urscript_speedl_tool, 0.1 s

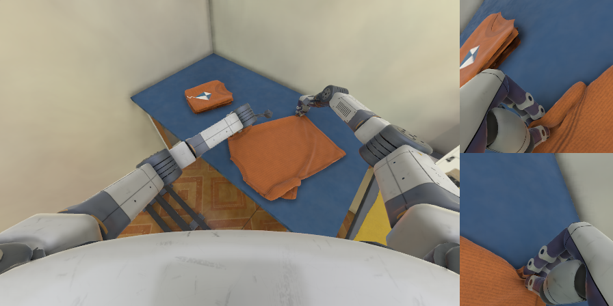R 366 597 630, -1 100 2, -23 -3 97, 0, tips 14 41 124, 23 51 126, 4 50 125, -13 47 122, -28 49 109. L 43 594 521, -1 100 3, 20 3 -98, 0, tips 15 -37 124, 22 -51 126, 5 -50 125, -13 -47 121, -28 -49 109. Base. Head 0 57. Camera 617, 0 84 54, 100 0 0

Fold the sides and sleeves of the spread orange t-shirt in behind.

speedl(in_tool([-0.005, -0.008, -0.036, -0.24, -0.02, 0.00]), a=5) # right
rq_move(254) # right
set_thumb([0.000, 0.000, 0.000]) # right
set_index([0.000, 0.000, 0.000]) # right
set_middle([0.000, 0.000, 0.000]) # right
set_ring([0.000, 0.000, 0.000]) # right
set_little([0.000, 0.000, 0.000]) # right
speedl(in_tool([0.010, 0.028, -0.069, 0.22, -0.03, 0.00]), a=5) # left
rq_move(255) # left
set_thumb([0.000, 0.000, 0.000]) # left
set_index([0.000, 0.000, 0.000]) # left
set_middle([0.000, 0.000, 0.000]) # left
set_ring([0.000, 0.000, 0.000]) # left
set_little([0.000, 0.000, 0.000]) # left
set_base([0.000, 0.000, 0.00])
set_head([0.00, 0.00])
